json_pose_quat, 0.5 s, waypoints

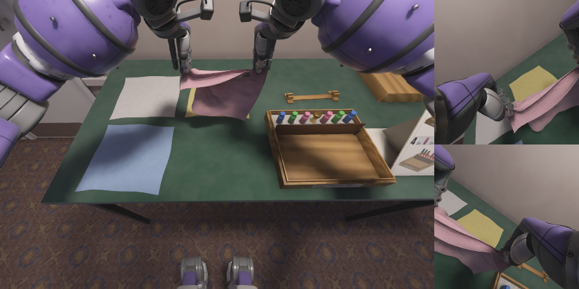R 570 -109 1026, 0 0 -100, 100 1 0, 0, tips 14 38 125, 21 50 125, 4 50 125, -13 47 122. L 569 82 1028, 0 0 -100, -100 -1 0, 0, tips 15 -37 125, 22 -49 125, 4 -50 125, -13 -47 122. Base. Head 0 58. Camera 156 0 1295, 53 0 -85, 0 -100 0
{"right": {"position": [0.570, -0.109, 1.026], "rotation": [0.001, 0.704, 0.711, -0.002], "gripper": 0.000, "thumb": [0.014, 0.038, 0.125], "index": [0.021, 0.050, 0.125], "middle": [0.004, 0.050, 0.125], "ring": [-0.013, 0.047, 0.122]}, "left": {"position": [0.569, 0.082, 1.028], "rotation": [0.002, 0.712, -0.703, -0.001], "gripper": 0.000, "thumb": [0.015, -0.037, 0.125], "index": [0.022, -0.049, 0.125], "middle": [0.004, -0.050, 0.125], "ring": [-0.013, -0.047, 0.122]}, "base": [0.000, 0.000, 0.000], "head": [-0.001, 1.013]}

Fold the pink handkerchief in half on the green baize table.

{"right": {"position": [0.567, -0.108, 0.972], "rotation": [0.004, 0.706, 0.708, 0.001], "thumb": [0.019, 0.068, 0.111], "index": [0.019, 0.032, 0.117], "middle": [0.005, 0.043, 0.121], "ring": [-0.012, 0.047, 0.122]}, "left": {"position": [0.573, 0.085, 0.975], "rotation": [-0.001, 0.709, -0.705, 0.001], "thumb": [0.019, -0.068, 0.111], "index": [0.019, -0.032, 0.117], "middle": [0.005, -0.043, 0.121], "ring": [-0.013, -0.048, 0.122]}}
